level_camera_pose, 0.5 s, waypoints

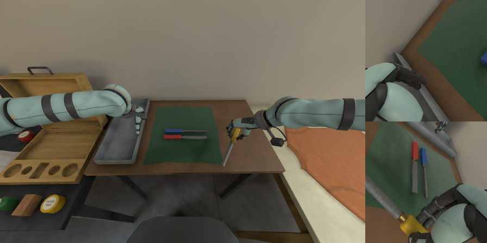R 209 408 280, 0 100 0, -84 0 54, 15, tips 13 24 105, 18 51 106, 4 52 105. L -178 408 341, -1 99 -15, -6 -15 -99, 81, tips 13 10 103, 18 -88 105, 3 -89 105. Base. Head 0 39. Camera 479, 0 75 66, 100 0 0
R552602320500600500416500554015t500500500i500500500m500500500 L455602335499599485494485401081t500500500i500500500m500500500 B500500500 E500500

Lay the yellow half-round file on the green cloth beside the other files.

R537601322500600500400500498000t502520493i499487495m500494497 Li500499500
